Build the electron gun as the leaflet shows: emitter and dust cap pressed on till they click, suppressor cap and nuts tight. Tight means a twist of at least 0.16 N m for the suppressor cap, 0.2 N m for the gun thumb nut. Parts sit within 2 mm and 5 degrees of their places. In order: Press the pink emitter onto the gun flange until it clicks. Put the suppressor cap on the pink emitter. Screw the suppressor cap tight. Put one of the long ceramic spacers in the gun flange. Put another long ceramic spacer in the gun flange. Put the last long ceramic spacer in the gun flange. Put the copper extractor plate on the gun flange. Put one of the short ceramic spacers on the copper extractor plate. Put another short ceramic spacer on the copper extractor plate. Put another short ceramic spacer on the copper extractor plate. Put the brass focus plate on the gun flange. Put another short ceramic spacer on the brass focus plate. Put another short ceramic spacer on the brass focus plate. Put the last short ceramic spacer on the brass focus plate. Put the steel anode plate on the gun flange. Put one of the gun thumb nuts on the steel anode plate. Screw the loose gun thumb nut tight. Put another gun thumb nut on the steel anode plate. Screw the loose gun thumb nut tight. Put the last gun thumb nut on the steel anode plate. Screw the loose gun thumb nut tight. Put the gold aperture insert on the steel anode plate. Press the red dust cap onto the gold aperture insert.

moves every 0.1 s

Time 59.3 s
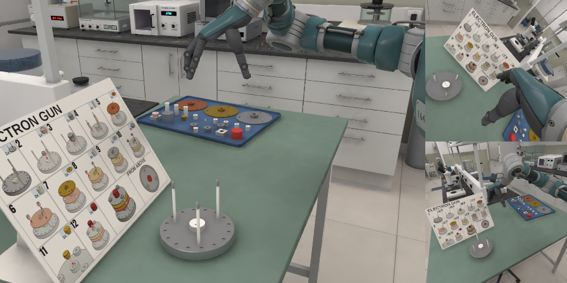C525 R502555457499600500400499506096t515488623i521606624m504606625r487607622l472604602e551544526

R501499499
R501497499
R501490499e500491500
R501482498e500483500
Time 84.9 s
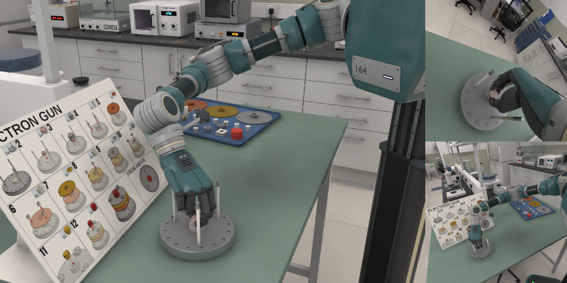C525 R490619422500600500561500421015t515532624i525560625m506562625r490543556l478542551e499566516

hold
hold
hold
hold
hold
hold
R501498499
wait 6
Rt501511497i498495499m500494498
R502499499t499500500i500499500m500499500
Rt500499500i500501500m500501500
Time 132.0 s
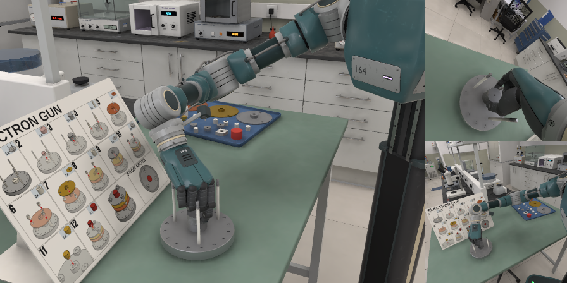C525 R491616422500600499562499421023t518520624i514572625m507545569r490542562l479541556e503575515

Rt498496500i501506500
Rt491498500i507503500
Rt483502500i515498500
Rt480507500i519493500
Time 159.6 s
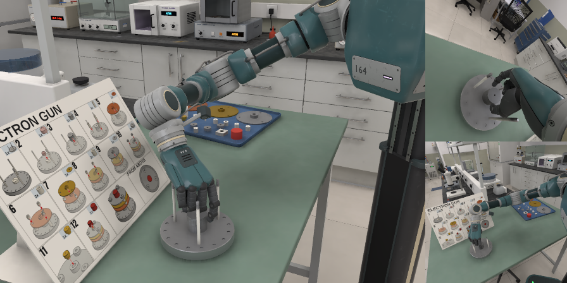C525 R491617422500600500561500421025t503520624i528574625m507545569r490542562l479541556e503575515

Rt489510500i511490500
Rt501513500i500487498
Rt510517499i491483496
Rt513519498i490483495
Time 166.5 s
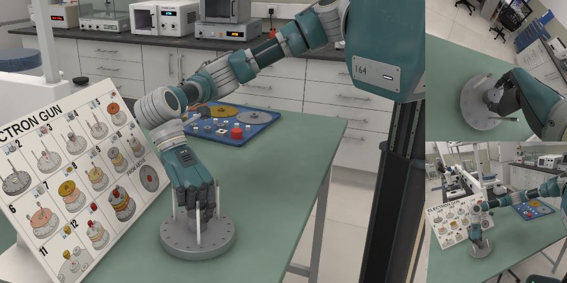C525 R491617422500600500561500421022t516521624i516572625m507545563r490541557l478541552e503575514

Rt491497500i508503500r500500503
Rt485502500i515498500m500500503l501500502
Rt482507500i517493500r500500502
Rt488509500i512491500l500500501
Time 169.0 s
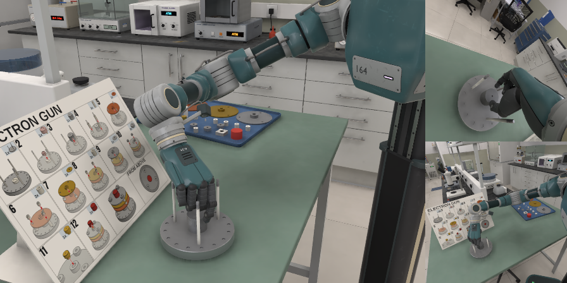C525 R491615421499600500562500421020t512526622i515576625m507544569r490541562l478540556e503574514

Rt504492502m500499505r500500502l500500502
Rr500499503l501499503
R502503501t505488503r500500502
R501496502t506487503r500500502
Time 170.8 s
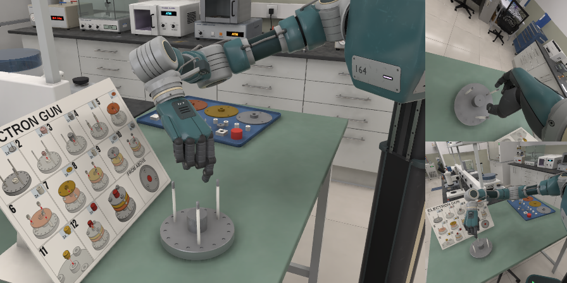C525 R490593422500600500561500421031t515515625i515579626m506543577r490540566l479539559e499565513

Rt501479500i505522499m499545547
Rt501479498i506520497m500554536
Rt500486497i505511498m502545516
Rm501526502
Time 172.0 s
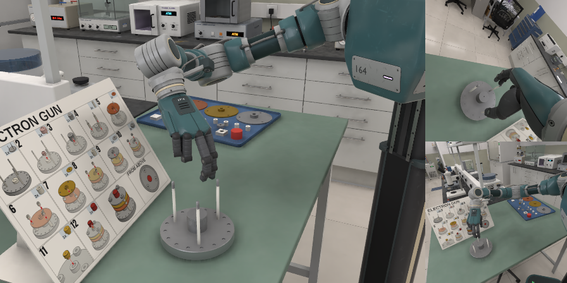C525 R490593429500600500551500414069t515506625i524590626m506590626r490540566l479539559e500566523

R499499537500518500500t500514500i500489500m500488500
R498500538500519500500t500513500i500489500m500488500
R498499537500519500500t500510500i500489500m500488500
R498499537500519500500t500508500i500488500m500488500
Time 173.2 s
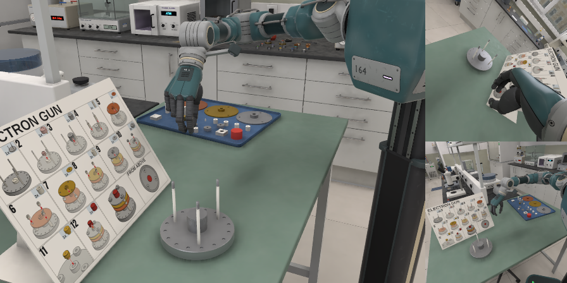C525 R486592480500600499467499405023t515529624i523567625m506566625r490540565l478539559e526549578

R498499537501519500500i500500501r500500501l500500501
R498499537501519500500
R498500537500519500500i500499500
R498500537500519500500
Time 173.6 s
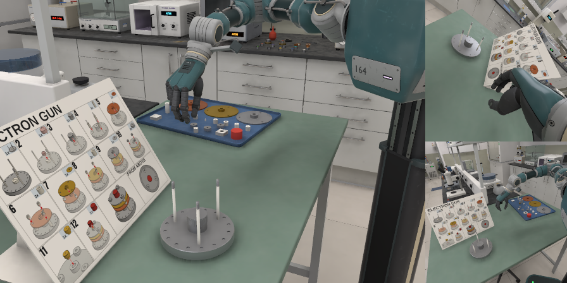C525 R484592497500600500441500419025t515527624i524567626m506567625r490540566l478539560e539532587

R498499538500519500500
R497499543500514500500
R497499550501509500500e533464506
R496499554501506500500
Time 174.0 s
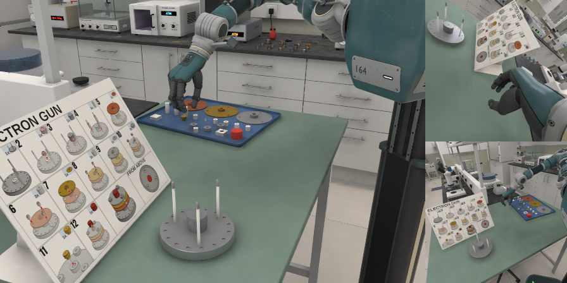C525 R483592516500600500425500434025t515527624i524567626m506567625r490540566l478539560e552516590

R496499554500505500500
R496500554500505500500
R496500554501505500500
R496500555501505500500
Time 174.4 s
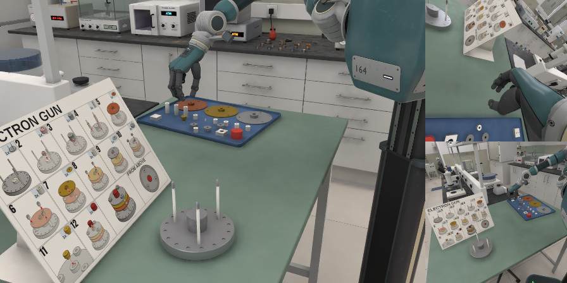C525 R481592540500600500420500440025t515527624i524567626m506567625r490540566l478539560e564508591

R496499555501505500500
R496499554500504500500
R496500554500505500500
R496503553501506500500
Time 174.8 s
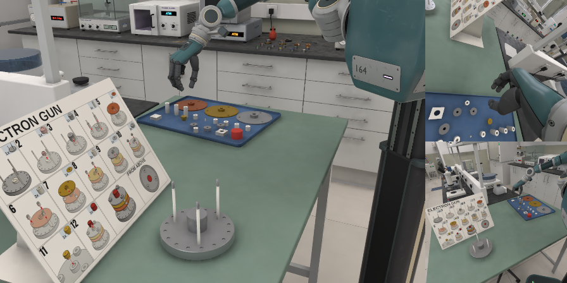C525 R479592565500600499416499446025t515527624i524567626m506567625r490540566l478539560e572512593

R496506553501506500500
R496513551501505500500
R496521548501504500500
R497531537
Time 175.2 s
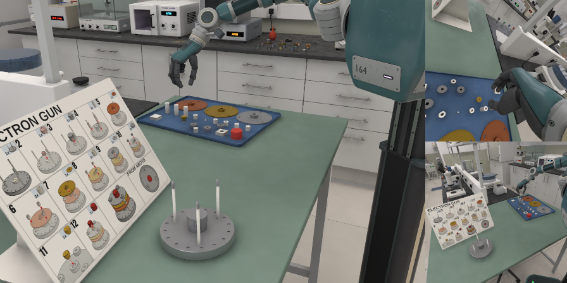C525 R477598588500600499412500452025t515527624i524567626m506567625r490540566l478539560e572519595

R499540522501501500500
R500539509
R500529502
R501516499
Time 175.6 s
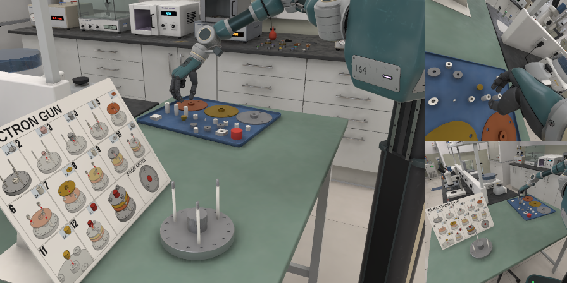C525 R476614594500600500412500453025t515527624i524567626m506567625r490540566l478539560e567526596

R501505499
hold
hold
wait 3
R500499497
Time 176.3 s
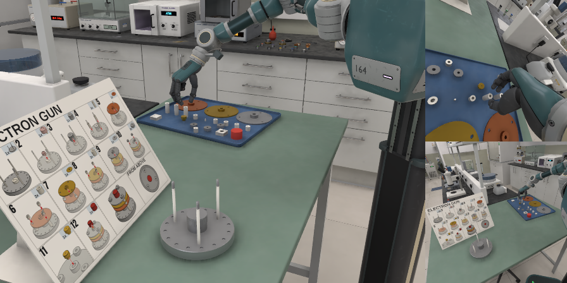C525 R476616594500600500412500453025t515527624i524567626m506567625r490540566l478539560e567527596

hold
hold
hold
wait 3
R501507499
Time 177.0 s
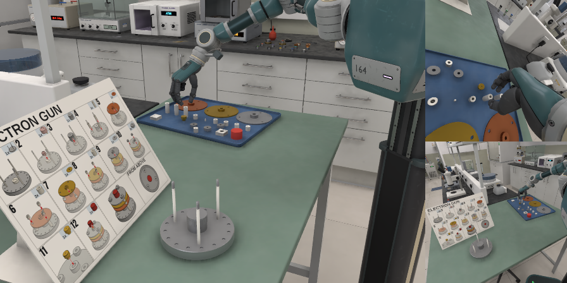C525 R476616594500600500412500453025t515527624i524567626m506567625r490540566l478539560e567527596

R501514500
R501517500
R501514500
R502508500
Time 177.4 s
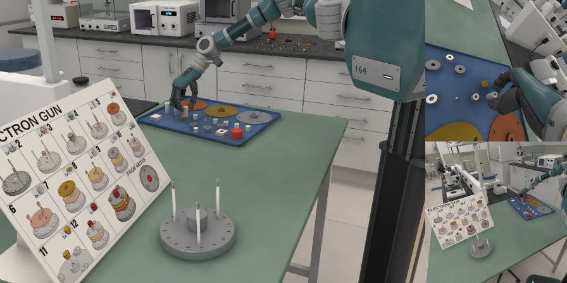C525 R476622594500600500412500453025t515527624i524567626m506567625r490540566l478539560e565530595

hold
hold
hold
Rt500505500i500494500m500495500
hold
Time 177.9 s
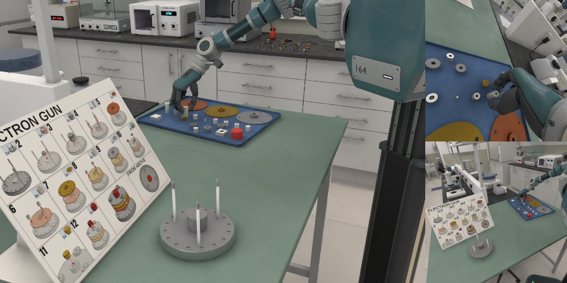C525 R476623594500600500412500453024t515527624i524566626m506566625r490540566l478539560e564530595

Ri500494500m500495500
Rt500504500i500495500m500495500
Rt500504500m500495500
Rt500504500
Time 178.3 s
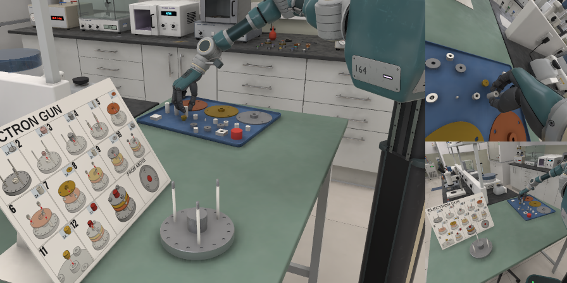C525 R476623595500600500412500453011t515533624i524559626m506559626r490540566l478539560e564530595

Rt501505499i499496499m500497499
Rt502518493i498490496m499492495r500500497l501501498
Rt503525489i497487494m499488493
Rt501518493i498490496m500492496r500500497l501501497
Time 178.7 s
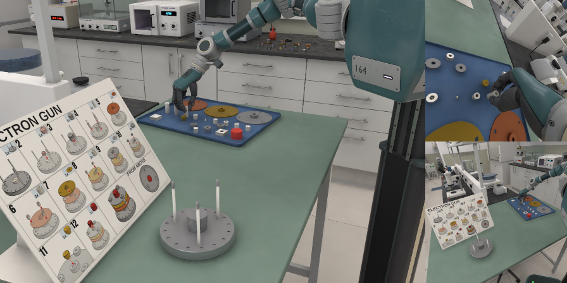C525 R476623595500600500412500453006t516536623i524557625m506557624r490540564l479540558e564530595

Rt501515495i498491497r500500497l501500497
Rt501516494i498489496m500491496r500500497
Rt501516494i498490496m499491496r500500497l500500498
Rt500513495i498491497m499493497r500500497l500500498
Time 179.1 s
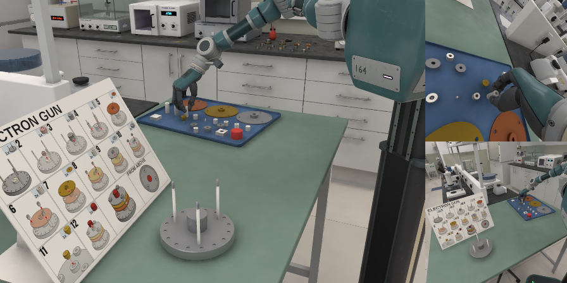C525 R476623595500600500412500453006t516536624i524557625m506557625r490540561l479540555e564530595

R501492499t500512496i499492497l500500498
R501482499r500501497l500501498
R501470498i499493498m500494498l500501498
R501460498t500511496l500501498
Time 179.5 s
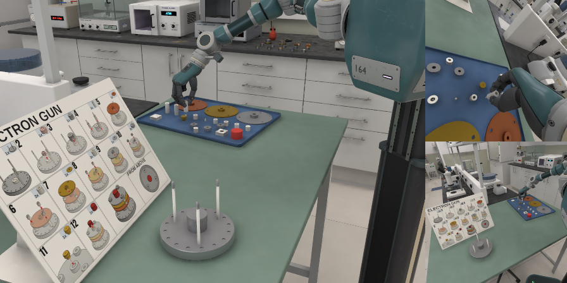C525 R476616595500600500412500453006t515536624i524556625m506557625r490541558l478541553e567527596

R501453495i498494498r500501499
R502450490t500510497l500501499e513479498
R503455480499498500500m500495497r500501499
R504465469499496500500t501512497m500494497r500501499
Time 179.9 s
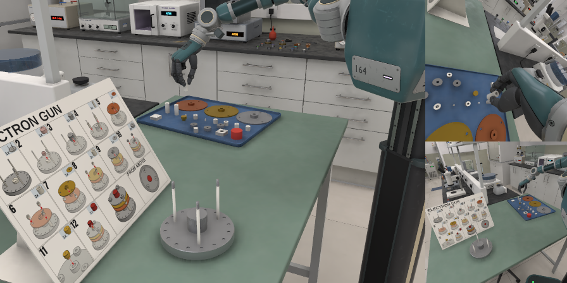C525 R477596590500600500412500452007t515535624i524556625m506557625r490541557l478542551e573518595

R505477465500491500500t501513496
R506486464500485500500t501510497i499496498m500496498r499501499
R506493459500483500500t501508497
R507496452500482500500i499496499m500497499
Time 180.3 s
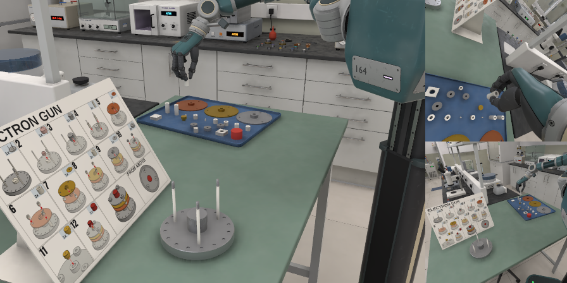C525 R479589574500600500423500436007t515535624i524556625m506557625r490542556l478542551e575516595

R508498448500483499500m500496498r500501500
R508499446499483499500t501512497i499494498m500494498
R508500446499484500500t500512496i498493497
R509500447500484500500
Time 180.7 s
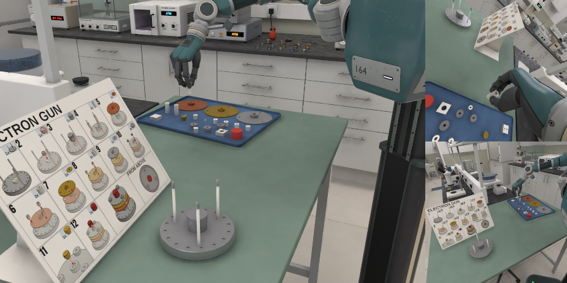C525 R482588551500600500442500419007t515535624i524556625m506557625r490543556l478542551e570518595

R509500447500484500500t500511496i499494498
R509500446499484500500t501510497
R508500446499484500500i499495498
R508499447500484500500t501509497m500495497
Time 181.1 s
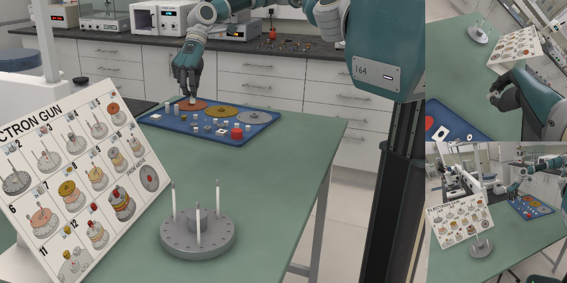C525 R486588528500600500463500407007t515535624i524556625m506557625r490543556l478542551e560522594

R509499447500485500500
R509500446499487500500i499495499m500495498
R509500446499491500500t501511497
R509499447499495500500t501513496i498493498m500493497
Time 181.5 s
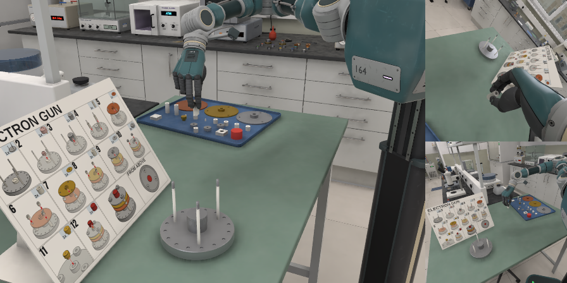C525 R489588505500600500482500402007t515535624i524556626m506558625r490543556l478542551e545530590

R510499447500497500500t501512497m500493497
R510499447500497500500t501510497i499494498m500494497
R510499447499497500500t501508498i499495498m499495498
R510499447499498500500t500506498i499496498m499496498e464519471
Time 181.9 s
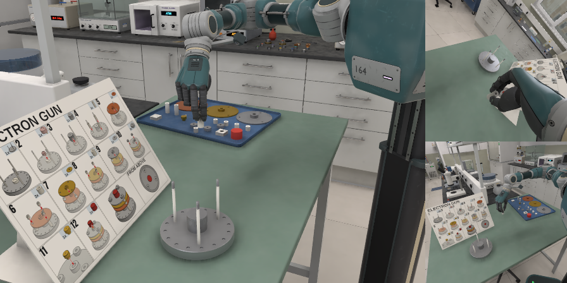C525 R492588482500600500487500401007t515535624i524556626m507557625r490543556l478542551e528541580

R510499447500498500500t500505499i499497499m500497499e464518467
R510499447500497500500t500504499r500499501l501499501
R510500447499497500500t500506498
R510499448499497501500t500505498i499497499r500499502
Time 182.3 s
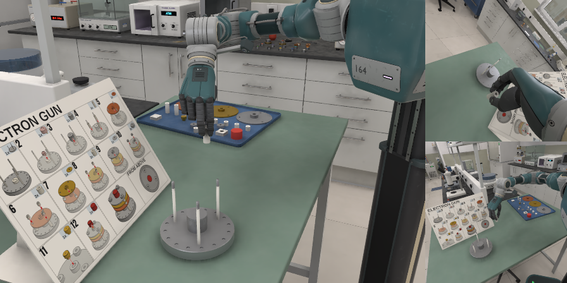C525 R496588459501600500491500400008t515534624i524556626m507558625r490542557l478541552e512549563

R510499448500497501500i499498499m500498499l500500501
R510500448500497500500l500500501
R509501452500497500500t501507498i499497499m499496498r500500501
R508503460t501510497i499495498m499495497r500501500
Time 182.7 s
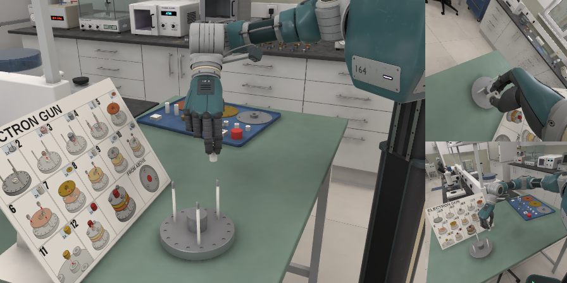C525 R499588437501600500495500400008t515534624i524557625m506558625r490542558l478541553e501555541

R506507474499499501500t501512497i499494498m499494497r500501499l500500499
R503510488r500501498
R502508497t501513496i499493498m500494498l500501498
Rt501512496
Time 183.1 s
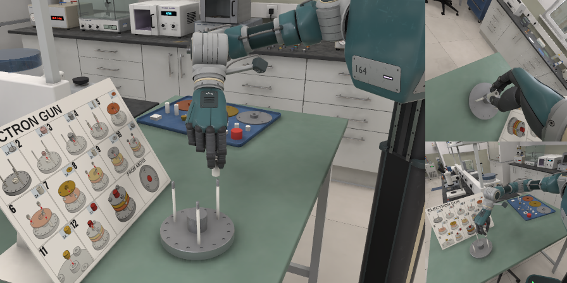C525 R500592429500600500496500400006t515535624i524556625m506557625r490543557l478541552e500558535

Rt501510497i499494498m500495498r500500499
Rt501508498i499495498m500496498
Rt501506498i499496498
Rt500505499i499497499m500497499
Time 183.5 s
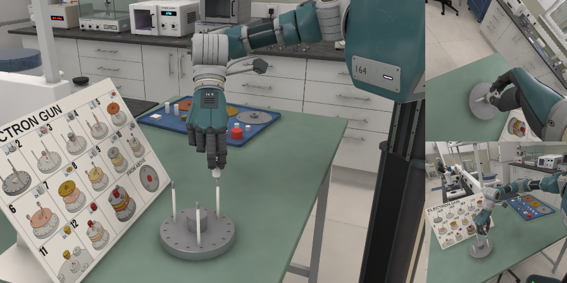C525 R500592429500600500496500400007t515535624i524556625m506557625r490543556l478542551e500558535

Rt500504499i499498499r500500501l501499501
R502500500t500505498
Rr500499502l501499502
Rm500498499
